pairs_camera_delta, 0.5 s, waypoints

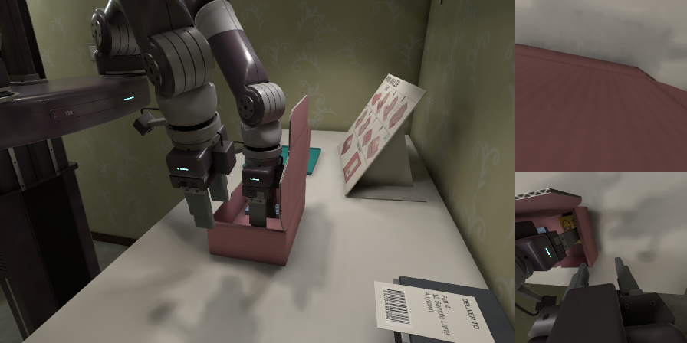R -70 55 492, 8 80 59, -27 59 -76, 50. L 12 95 609, 3 93 38, -28 37 -89, 62. Base. Camera 365, -3 -93 -37

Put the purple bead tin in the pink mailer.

R: position x=+0 y=+0 z=+0 | L: position x=+15 y=-78 z=+67 rotation rx=+0.0 ry=+0.0 rz=-0.1 grip=+1 | base forward=+0 left=+0 turn_left=+0.0
